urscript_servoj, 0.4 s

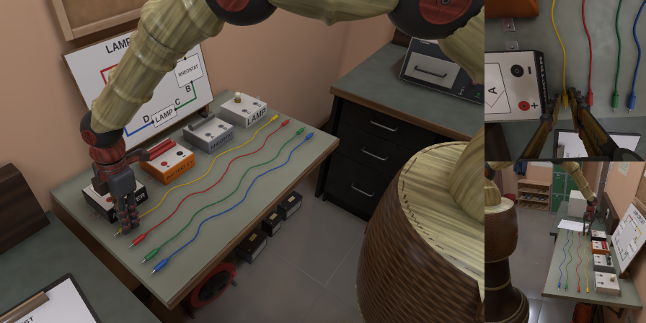R joints -24 59 22 59 6 39 -71, 691 315 25, -1 7 -100, -100 0 1, 21. Torso joints 379. Base. Camera 112 548 710, 48 -57 -66, -76 -64 0
servoj([-0.4201, 1.0372, 0.3814, 1.0215, 0.1038, 0.6764, -1.2322])
rq_move(215)
set_torso([0.379])
set_base([0.000, 0.000, 0.0000])

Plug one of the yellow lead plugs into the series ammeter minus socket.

servoj([-0.4199, 1.0515, 0.3832, 1.0117, 0.1047, 0.6671, -1.2333])
set_base([0.000, 0.000, 0.0001])
